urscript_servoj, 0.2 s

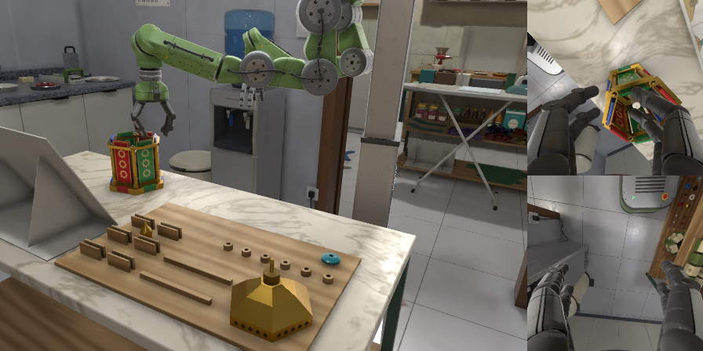R joints 13 -25 85 58 109 161 5, 451 -284 1000, 0 0 -100, 0 100 0, 126, tips 18 -74 147, 18 74 147, -18 74 147, -18 -74 147. L joints 19 -4 87 26 129 138 -28, 520 345 1005, 2 -2 -100, 73 68 0, 45, tips 19 30 146, 18 -31 146, -18 -31 146, -18 31 146. Torso joints 764. Base. Camera -174 1338 1315, 31 -88 -35, -94 -34 3
servoj([0.2314, -0.4430, 1.4863, 1.0036, 1.8966, 2.8081, 0.0938]) # right
rq_move(0) # right
set_thumb([0.018, -0.074, 0.147]) # right
set_index([0.018, 0.074, 0.147]) # right
set_middle([-0.018, 0.074, 0.147]) # right
set_ring([-0.018, -0.074, 0.147]) # right
servoj([0.3371, -0.0784, 1.5129, 0.4600, 2.2503, 2.4058, -0.4911]) # left
rq_move(163) # left
set_thumb([0.019, 0.030, 0.146]) # left
set_index([0.018, -0.031, 0.146]) # left
set_middle([-0.018, -0.031, 0.146]) # left
set_ring([-0.018, 0.031, 0.146]) # left
set_torso([0.764])
set_base([0.000, 0.000, 0.0000])

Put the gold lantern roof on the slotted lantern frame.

servoj([0.2308, -0.4504, 1.5254, 0.9731, 1.8928, 2.8115, 0.0911]) # right
servoj([0.4514, -0.1511, 1.5375, 0.5480, 2.2056, 2.4760, -0.4358]) # left
set_thumb([0.019, 0.031, 0.146]) # left
set_torso([0.758])
set_base([0.000, 0.000, -0.0004])
